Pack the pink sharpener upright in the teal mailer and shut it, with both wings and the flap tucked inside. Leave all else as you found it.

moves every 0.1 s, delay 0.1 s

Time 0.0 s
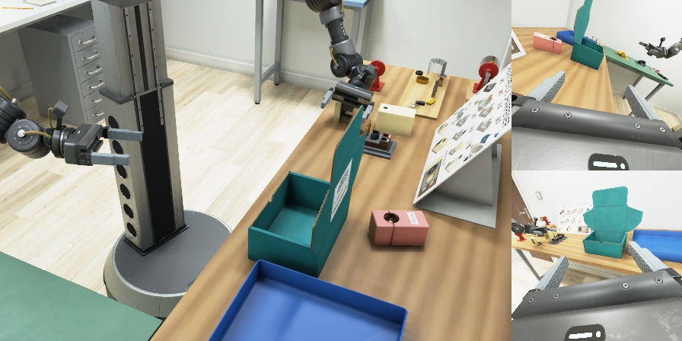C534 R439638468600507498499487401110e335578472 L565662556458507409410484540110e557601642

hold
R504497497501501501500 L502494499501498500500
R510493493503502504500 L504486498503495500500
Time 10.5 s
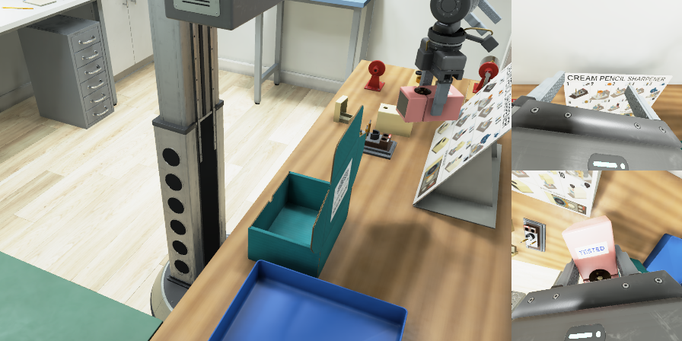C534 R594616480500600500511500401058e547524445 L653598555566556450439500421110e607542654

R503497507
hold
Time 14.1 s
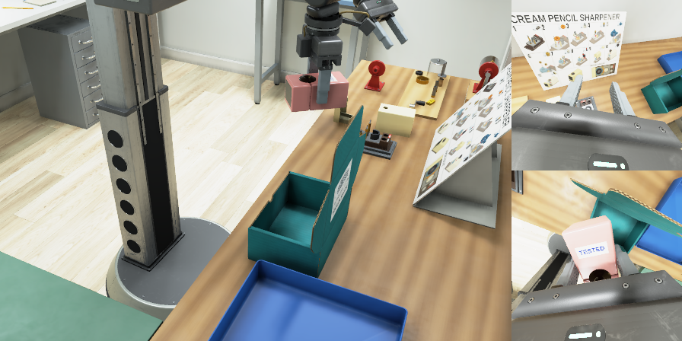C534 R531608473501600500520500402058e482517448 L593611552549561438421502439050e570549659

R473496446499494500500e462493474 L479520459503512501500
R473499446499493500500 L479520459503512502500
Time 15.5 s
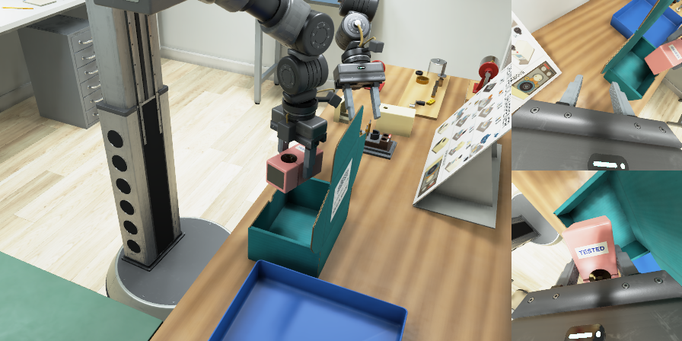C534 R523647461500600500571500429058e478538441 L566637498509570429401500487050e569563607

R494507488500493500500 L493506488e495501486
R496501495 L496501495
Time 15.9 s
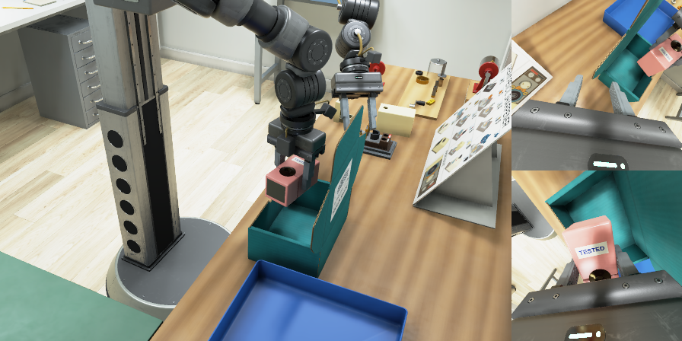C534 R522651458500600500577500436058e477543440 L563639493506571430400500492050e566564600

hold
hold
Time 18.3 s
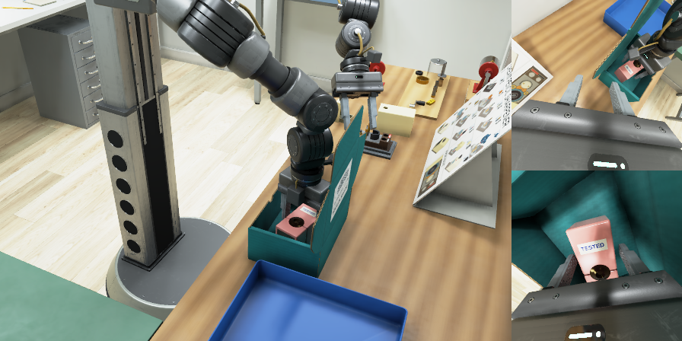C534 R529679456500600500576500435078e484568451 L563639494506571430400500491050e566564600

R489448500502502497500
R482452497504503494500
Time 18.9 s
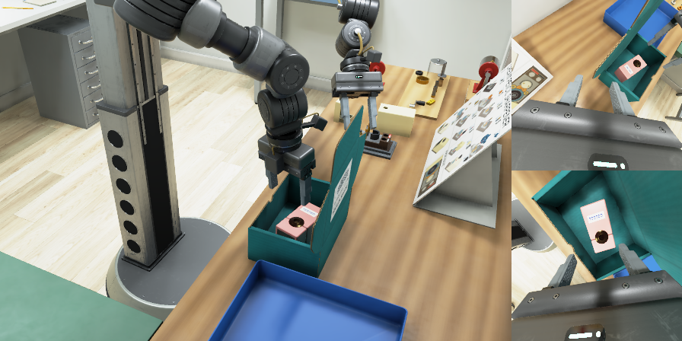C534 R519654450514599508571495430078e464550432 L563639494506571430400499491050e566564600

R479481454510506487500
R483485451510505487500
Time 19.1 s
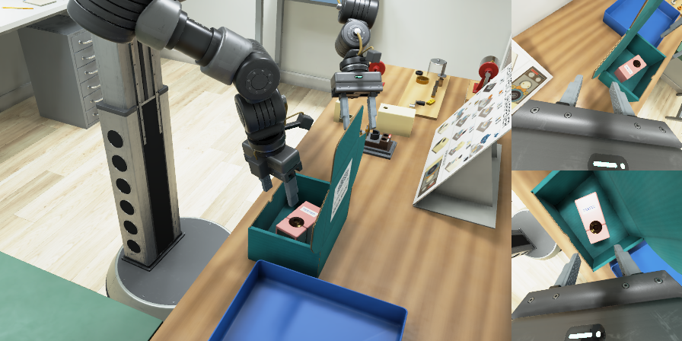C534 R514650442524596513567494426055e450548425 L563639494506571430400500491050e566564600

R488488449510505487500
R491491448510505488500
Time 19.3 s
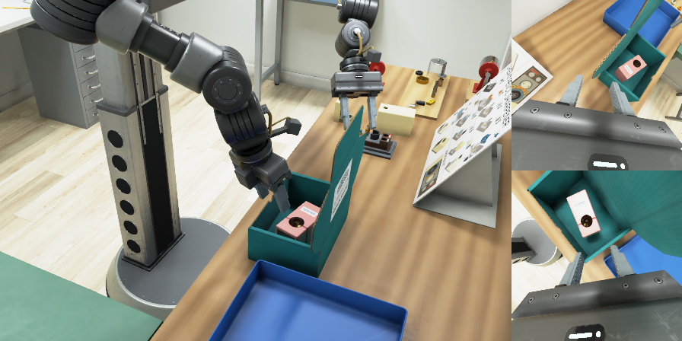C534 R511647433532593519564493424050e439548422 L563639494506571430400500491050e566564600

R497491446510504488500
R504492447511503488500
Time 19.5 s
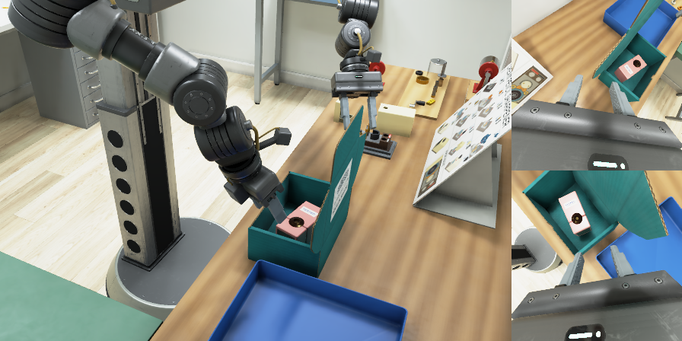C534 R509645423540589524561494421050e431549421 L563639494506571430400500491050e566564600

R515491453513503488500
R525490462514502488500
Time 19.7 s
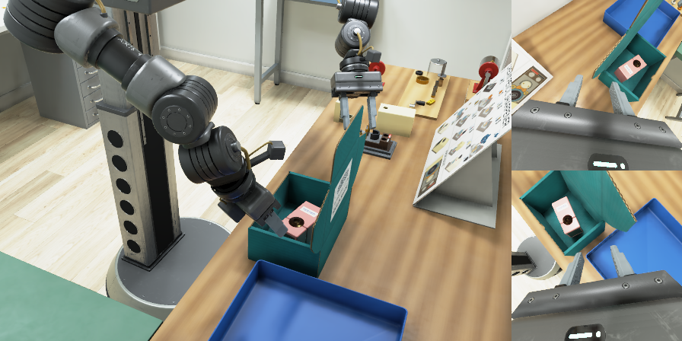C534 R510644413547583529559495420050e430550421 L563639494506571430400500491050e566564600

R530489478512502490500
R528491491509501493500
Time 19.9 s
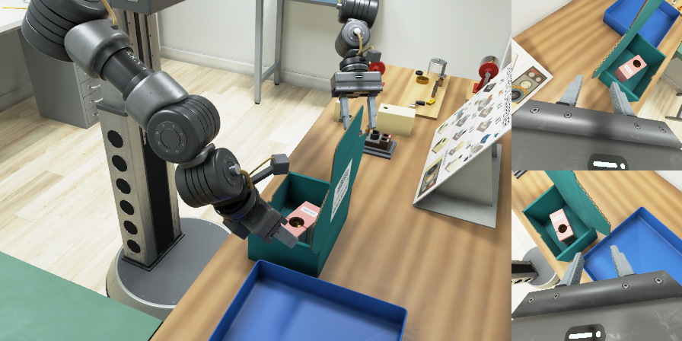C534 R515642406554576536558498419050e434554422 L563639494506571430400500491050e566564600

R518494500505501496500
R507497501
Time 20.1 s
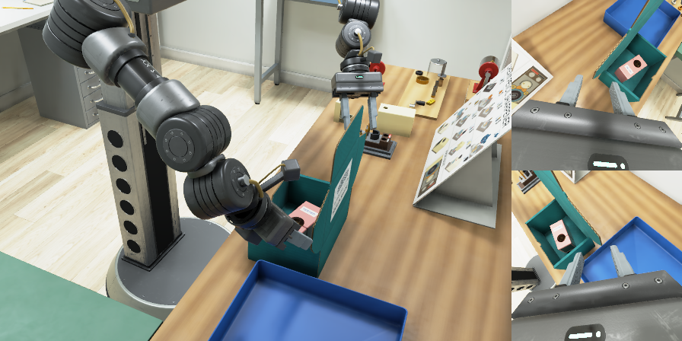C534 R521640405557572540557500418050e440557424 L563639494506571430400500491050e566564600

hold
hold
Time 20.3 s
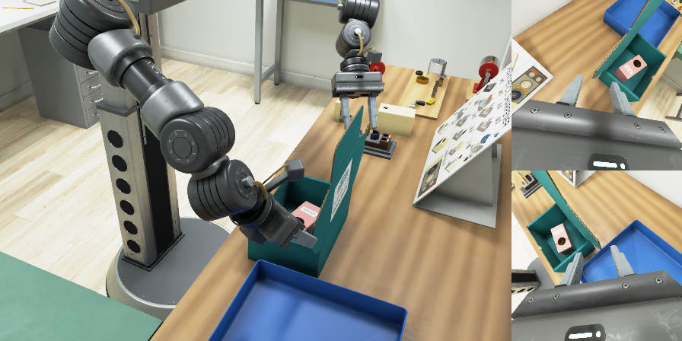C534 R521640405558571541557500418050e442558424 L563639494506571430400500491050e566564600

hold
R507508505 L503504497
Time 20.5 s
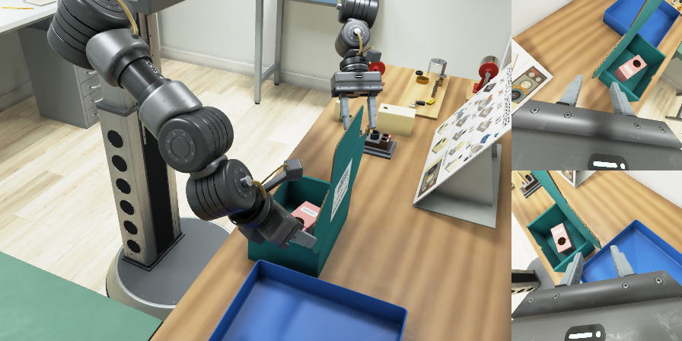C534 R521640405558571540557500418050e442558424 L563639494506571430400500491050e566564600

R514516510 L505509492
R519523515 L505516485
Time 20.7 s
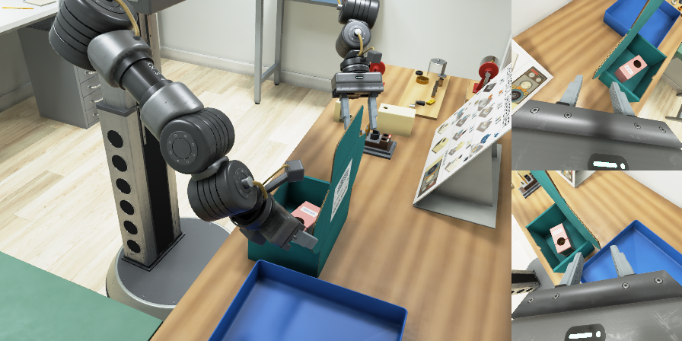C534 R522641406558571540557500418050e442558424 L564640493506571430400500491050e566564600

R520524515 L503521479
R518522513 L502521479
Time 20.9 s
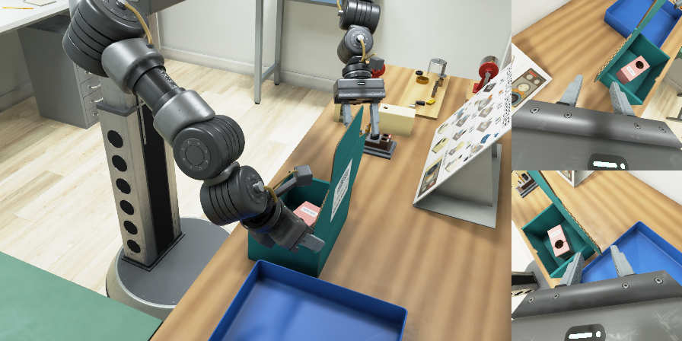C534 R526645409558571540557500418050e446562426 L565643490506571430400499491050e565566597

R513518510500500500484 L500517483500500499484
R504511508 L494510493
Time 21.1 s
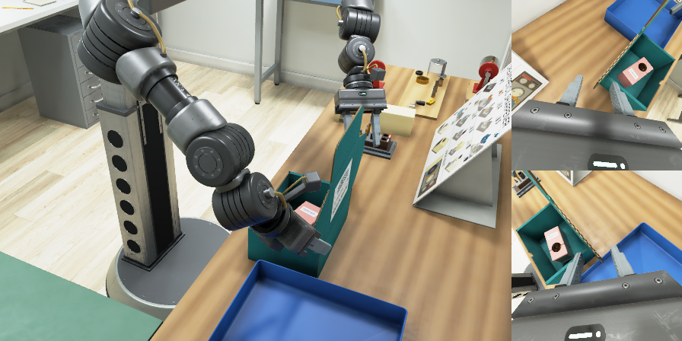C534 R530650411558571541557500418050e449565428 L565647486506571430400499491050e562569592

R495505509500500500479 L487505500500500500475
R488500510500501500500 L482501504499499500500
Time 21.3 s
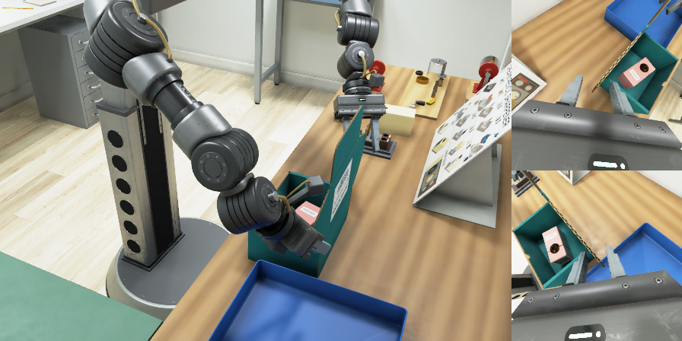C534 R530652413558571541557501418027e451567430 L564649484506571430400500492043e560571590

R486499512500502500500 L480499504499498500500
R488499513500505500500 L480499502500496500500
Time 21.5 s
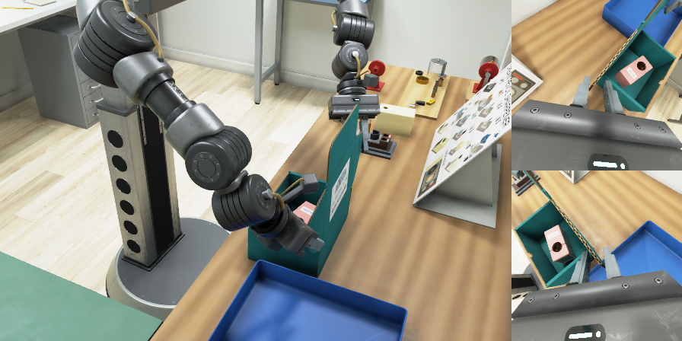C534 R528652415558571540557500418025e448567428 L560649485506571430400500491025e560572590

R491500512500507500475 L483499500500493500475
R493500510500513500500 L485500498500487500500
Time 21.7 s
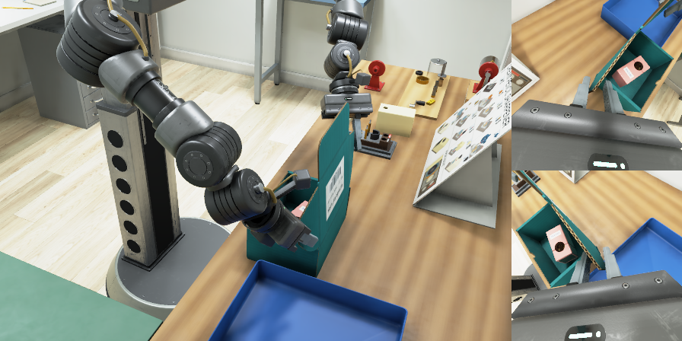C534 R526652417559571538554500416018e442566426 L557649486509571430401500488018e560572591

R495500508500518500500 L487500497500482500500
R494500505500522500500 L491501499500478500500
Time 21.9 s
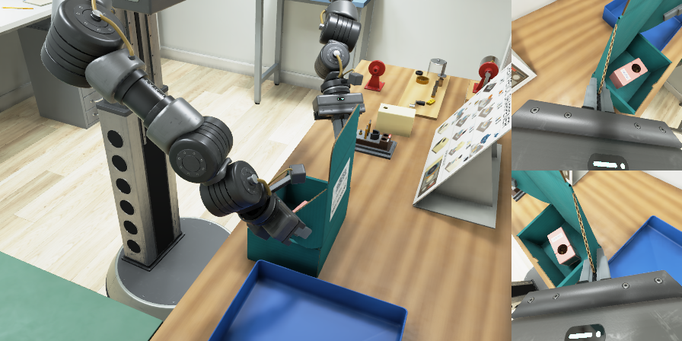C534 R525652420562571533547500412003e437565425 L553649485514571431402500480002e559574590

R494500505501523500500 L491501498500477501500
R495500505501523500500e477501498 L491501496500477501500
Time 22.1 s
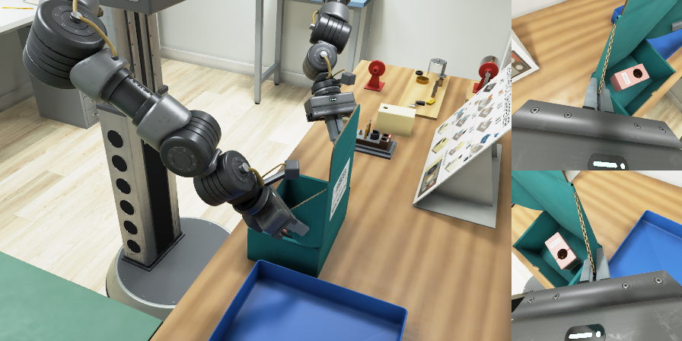C534 R524652421566571524534500406002e430566424 L551649485524570433406500466002e557576588

R497500506501523500500e483501499 L492501496500478501500
R498501506500523500500e487502500 L492501495500478500500
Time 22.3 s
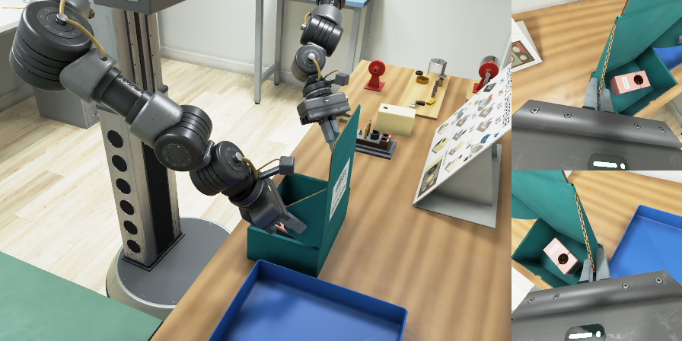C534 R524652423569571514520500402002e426566424 L550649483534571438412500452002e554578585

R498501507500522500500 L492501494500479501510
R499501507500522500500 L489501489500485501500
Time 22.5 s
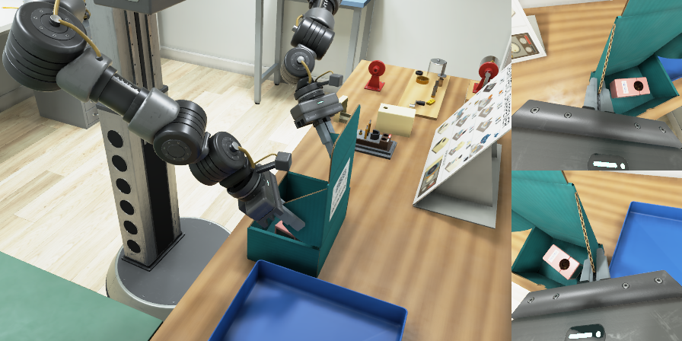C534 R524652424570571504505500400002e423566423 L548649483542571443420500441002e550581581

R500501507500522499500 L486501484500491501525
R501502509500521497500 L484502483499497499500
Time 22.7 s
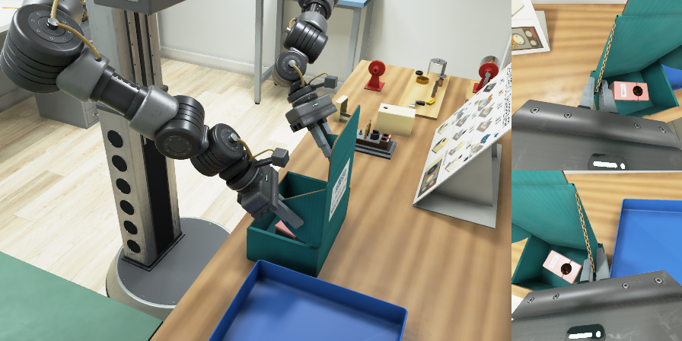C534 R523652425570571493491500400002e422567424 L546649481547571448426500433018e545584577

R500503510499519495500 L486503486499499498507
R499504512498518492500 L487505489498501496500
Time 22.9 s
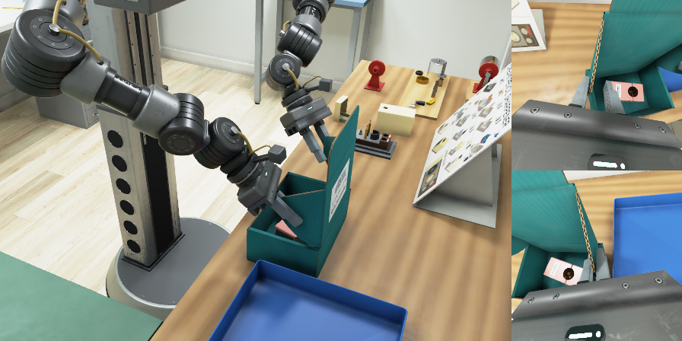C534 R523652427570569482477499403002e421569424 L543650477549570448427501432032e541585573

R499506513497516490500 L488506490497501495500
R499507512496514487500 L489508494497501494500
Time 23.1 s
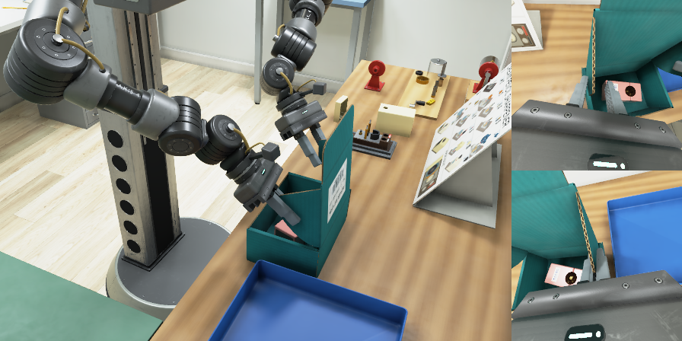C534 R522653428571565472464499407002e421573426 L541651475551568447427502432032e539585571

R498509511496510485500 L490510497497500493500
R496511508494505483500 L491513500496500492503
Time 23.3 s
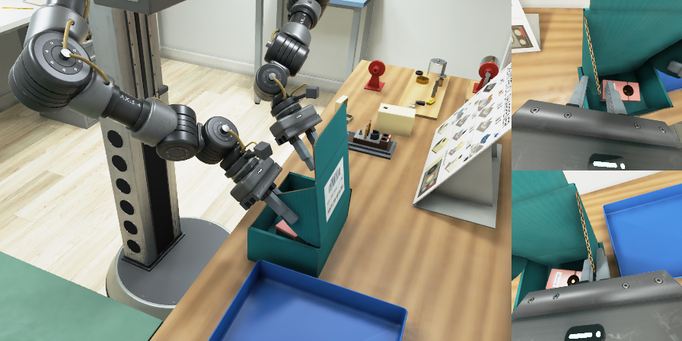C534 R522654430573557464455500410002e421578428 L539652474553565446427503432032e537585569

R494513507492502482500 L491515502495500491500
R494514505491500481500 L492516503495500491500
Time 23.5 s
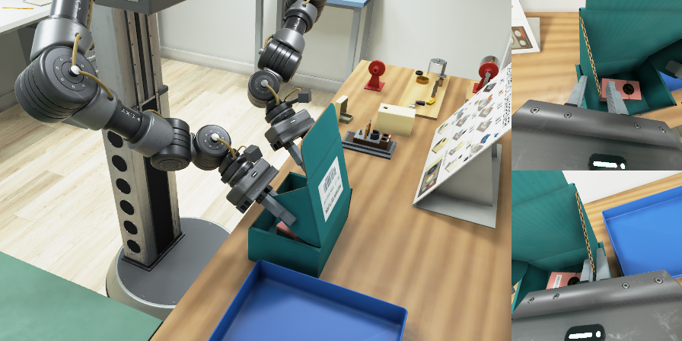C534 R521656431578547459453502412002e421585431 L537655474557560444427506432035e534586567

R495514505491499482500e506536524 L492515503496501491507
R497510504494499488500 L492507505497501494500
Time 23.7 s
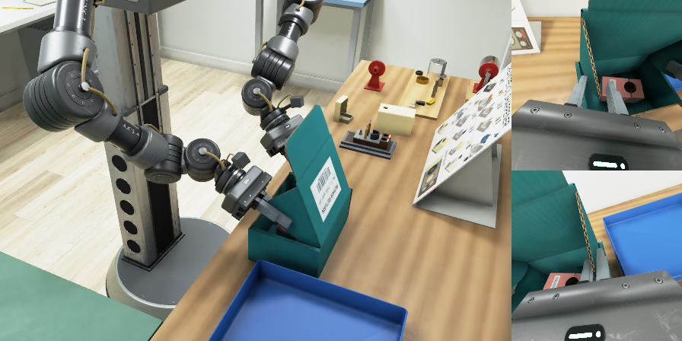C534 R520658432583534456452503412002e421592436 L535658475561555443428508431042e532586566

L490496509
L483486516500503499500
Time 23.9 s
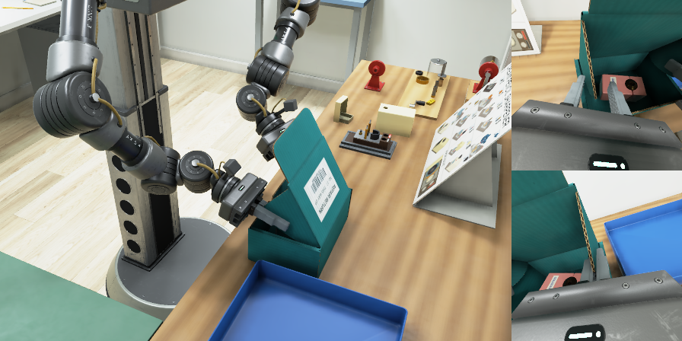C534 R519659432586526455453503412002e422598440 L534659476562552441428509432042e530587564

L479481522500507499500
L485479524500512499500
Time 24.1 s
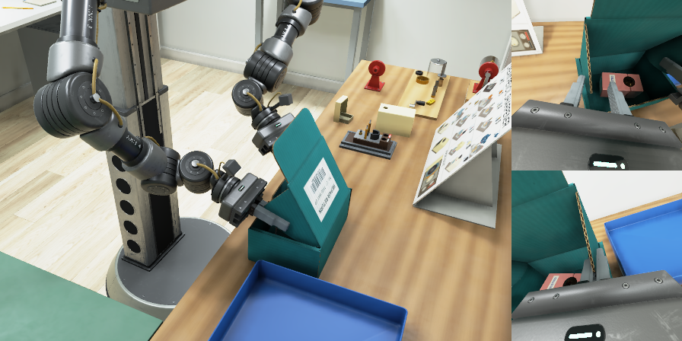C534 R519659432586526455453503412002e422599440 L530656479561552440426510433042e532586566

L498480524501516499508
L509482523501520498500
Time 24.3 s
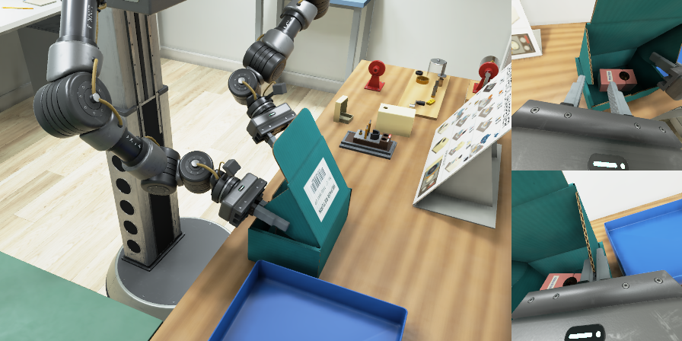C534 R519659432586526455453503412002e422599440 L528652484556551435421510439042e537583568

L513482522502521498500e532441504
L516481519502522498500e527442505
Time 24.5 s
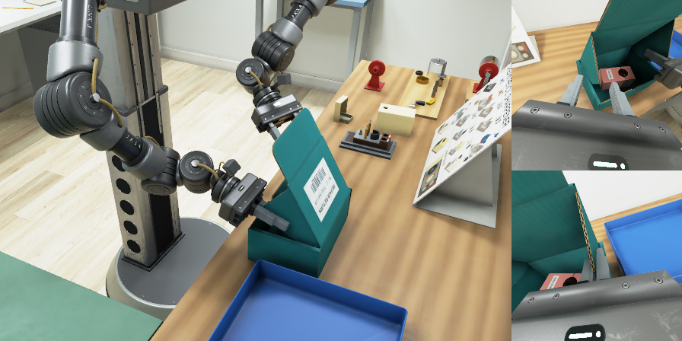C534 R519659432586526455453503412002e422599440 L529649488548551428414512451050e544574569

L518479513502521499500e524450511
L524473505501521499500e526460520
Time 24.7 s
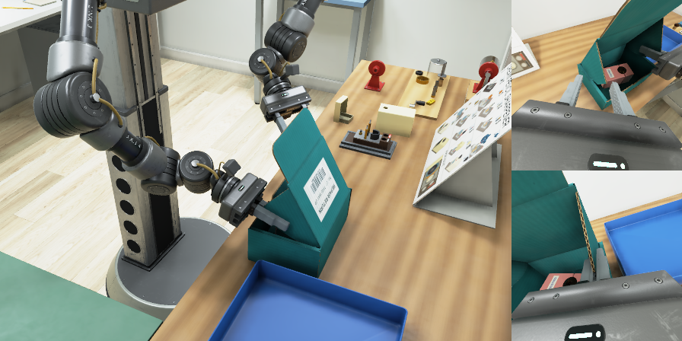C534 R519659432586526455453503412002e422599440 L532645492538551423408513463050e549563570

L528467496501521499500e530467534
L531463488501522499500e531477542
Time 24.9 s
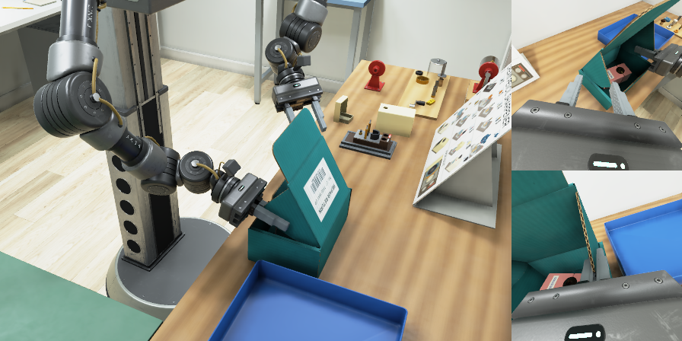C534 R519659432586526455453503412002e422598440 L536640492528552419404514476050e554554573

L532461483501522498500e527483542
L526466478500520498500e517489529
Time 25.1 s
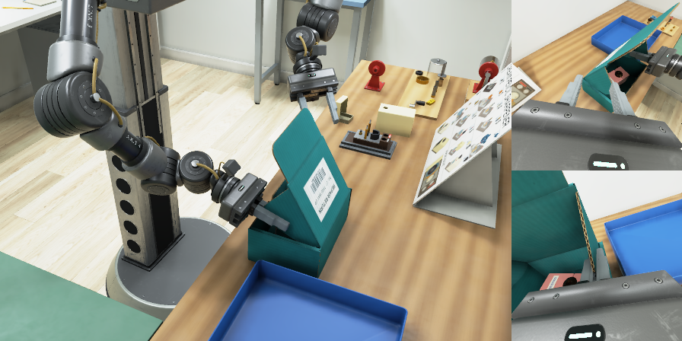C534 R519659432586526455453503412002e422598440 L542633490516552416402515490050e560550580

L516471473500518499500e508496515
L501480466501515499500e499507499
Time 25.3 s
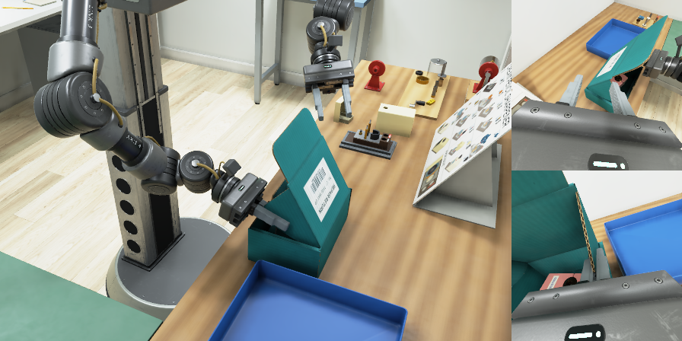C534 R519659432586526455453503412002e422599440 L547626485506552415401516503050e564547587

L490488462501512499500e491510484
L481494457501511500500
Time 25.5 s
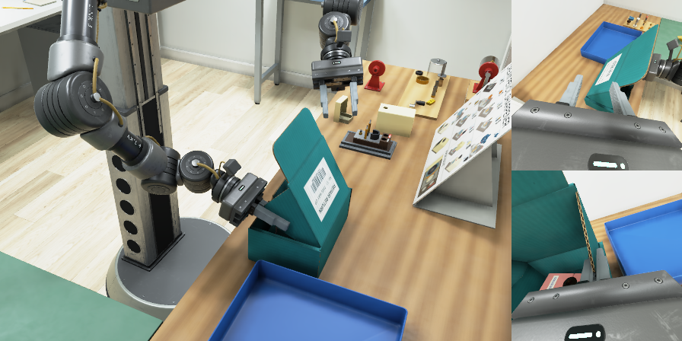C534 R519659432586526455453503412002e422598440 L547623479498553415402517513050e564548587

L479495458500510500500
L484498472
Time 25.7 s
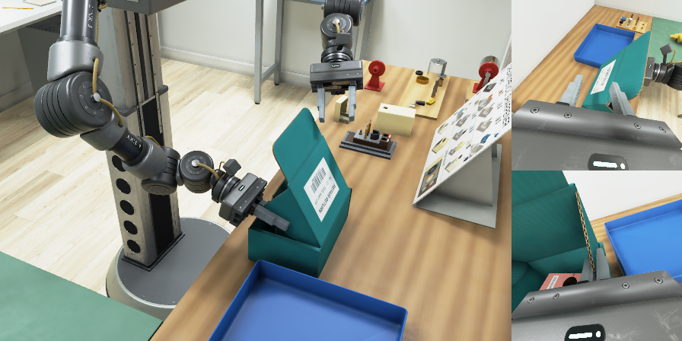C534 R519659432586526455453503412002e422599440 L543622471492553416403517520050e561549582

L492499488
hold
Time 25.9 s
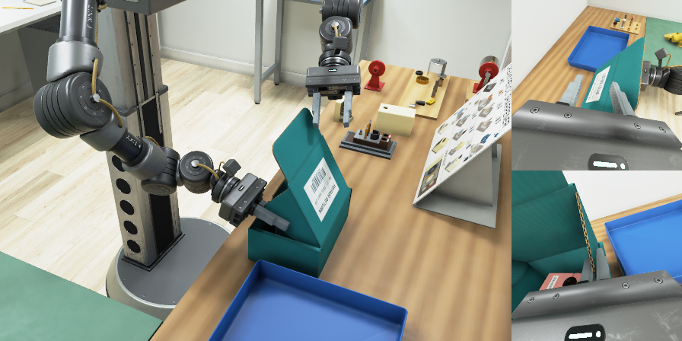C534 R519659432586525455453503412002e422599440 L540621466489553416404517523050e558550577

L502500501500500500500
hold
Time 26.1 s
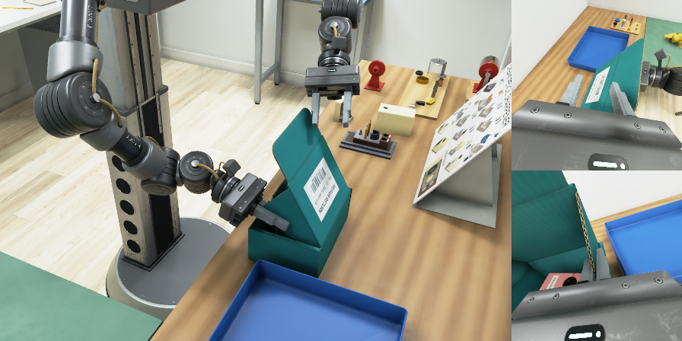C534 R519659432586525455453503412002e422599440 L540621466489553416404517523050e557550576

hold
hold
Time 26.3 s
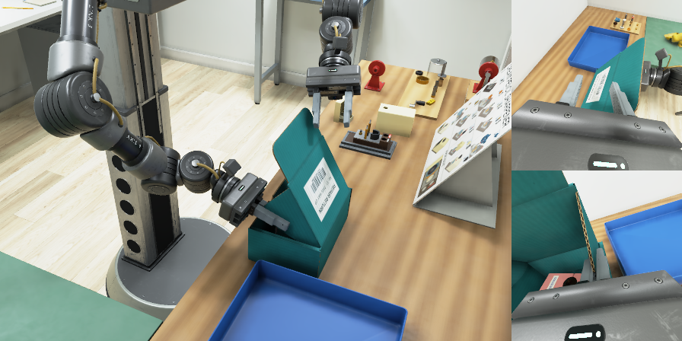C534 R519659432586526455453503412002e422599440 L540621466489553416404517523050e557550576

L494503503
L487507506
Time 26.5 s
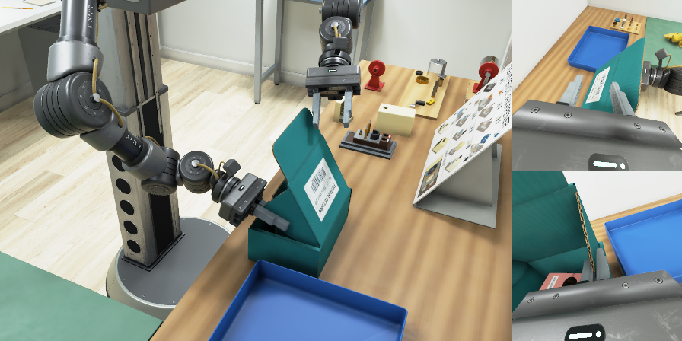C534 R519659432586526455453503412002e422599440 L540621466489553416404517523050e557550576

L483512508
L483515508500499501500
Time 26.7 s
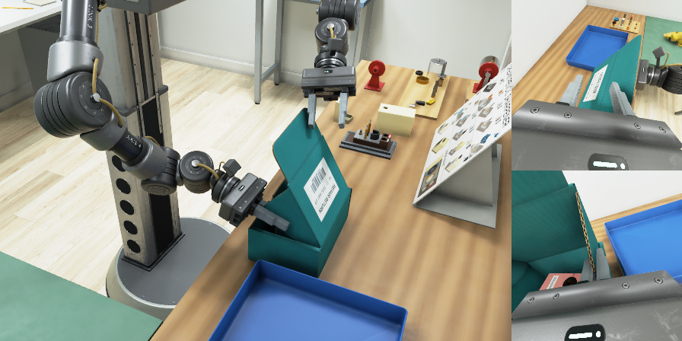C534 R519659432586525455453503412002e422599440 L537623467489553416404517523050e557551577

L484521508500499502500
L486527507
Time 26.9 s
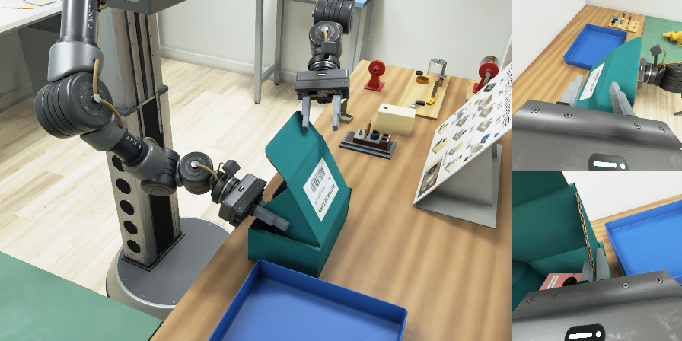C534 R519660433586524455453503412002e422599440 L535625468490553416404517522050e557553577

L491531505501500501500
R501500500 L497531502501499501500
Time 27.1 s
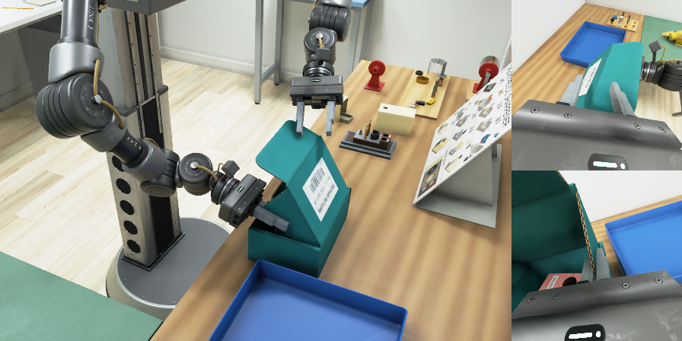C534 R519660433586524455453503412002e422600441 L532630469489552415404515522050e557556577

L503528500
L507524499501499501500e494524502
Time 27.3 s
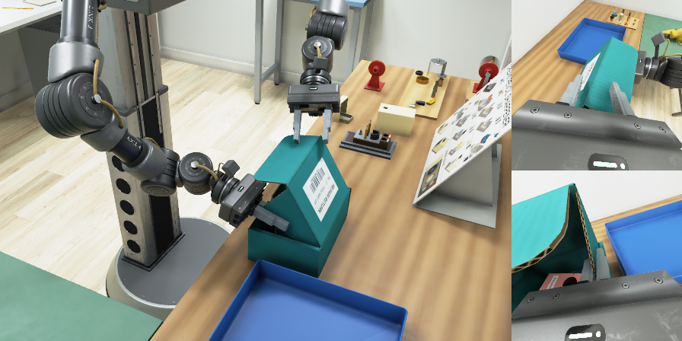C534 R519660433586525455453503412002e422599441 L531635469489552415403514521050e556561577

L509518498e495519502
R500501500500500501522 L508513498e496513501
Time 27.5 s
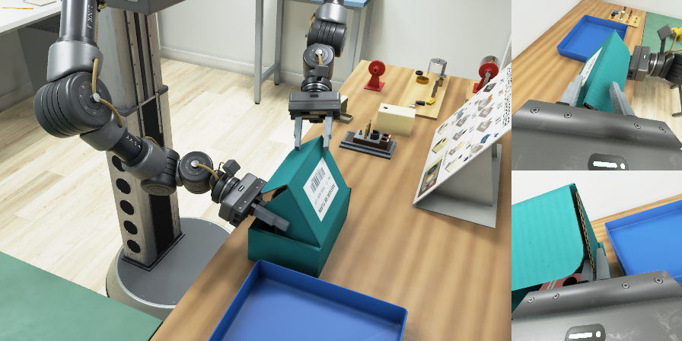C534 R519660432586525455453503412002e422599440 L532638469489552415403513521050e555565577

L506508498e497506499
hold
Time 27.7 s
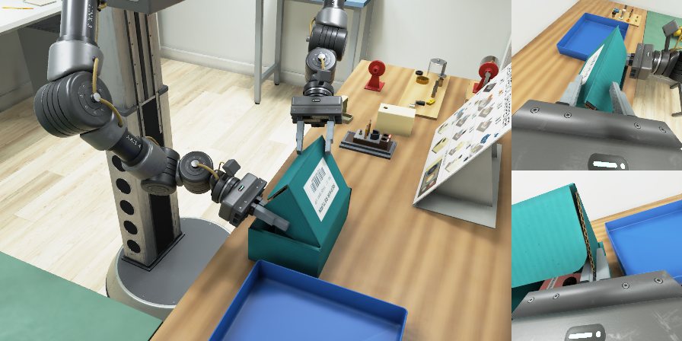C534 R519660433586525455453503412005e422599440 L534641469488552416403513521050e554568578

hold
R500500500
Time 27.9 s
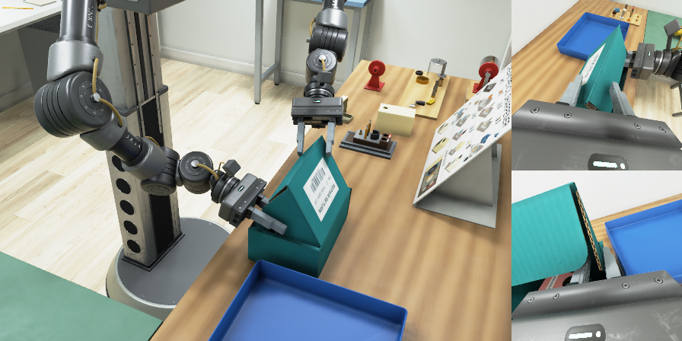C534 R519660433586526456453503412024e422599440 L534641469489552416403513521050e554568578

R495498503
R488496506
